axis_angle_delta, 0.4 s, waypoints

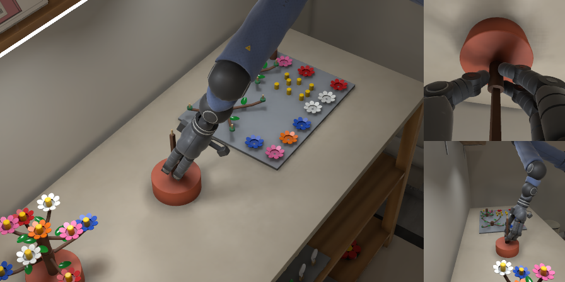R 860 65 89, 43 -3 -90, 8 100 0, 12, tips 0 -18 176, 15 15 177, -15 19 179. Base. Camera 306 1153 1390, 27 -65 -71, -93 -36 -3

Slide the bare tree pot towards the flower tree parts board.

position: -4.8 0.2 0.1; rotation: -0.68 0.73 0.08 0.2; gripper: 0.0; thumb: 0.0 1.3 -0.5; index: 0.0 -0.6 -0.2; middle: 0.0 -1.5 -0.6
base: 0.0 0.0 0.0
